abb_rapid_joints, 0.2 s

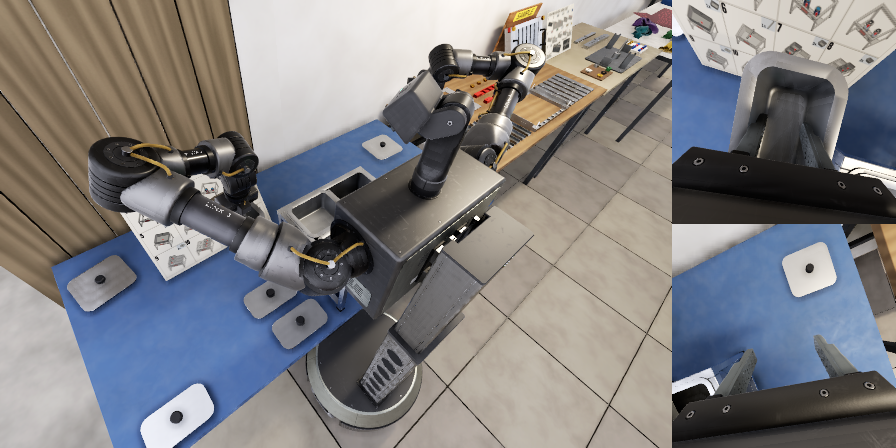R joints 144 66 -132 130 -78 4 -21, 436 -441 302, 30 -5 -95, -17 -99 0, 80. L joints 119 37 -118 133 -70 -8 7, 472 259 235, 31 3 -95, 8 -100 -1, 46. Torso joints 745. Base. Camera -166 466 987, 44 -44 -78, -64 -76 7
T_ROB_R: MoveAbsJ [144.4,66.2,-131.7,130.1,-78.0,4.3,-21.4], vmax, fine, tool0;
T_ROB_R: g_MoveTo 80.3;
T_ROB_L: MoveAbsJ [119.0,36.8,-118.4,132.7,-69.8,-7.6,6.6], vmax, fine, tool0;
T_ROB_L: g_MoveTo 46.3;
Set_torso [745.3];
Set_base [0.0,0.0,0.0];

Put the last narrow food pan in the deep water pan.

T_ROB_R: MoveAbsJ [144.5,66.3,-131.7,130.0,-78.1,4.4,-21.6], vmax, fine, tool0;
T_ROB_L: MoveAbsJ [119.4,30.5,-113.2,133.6,-67.0,-4.6,-1.5], vmax, fine, tool0;
T_ROB_L: g_MoveTo 61.4;
Set_base [0.1,0.0,0.0];
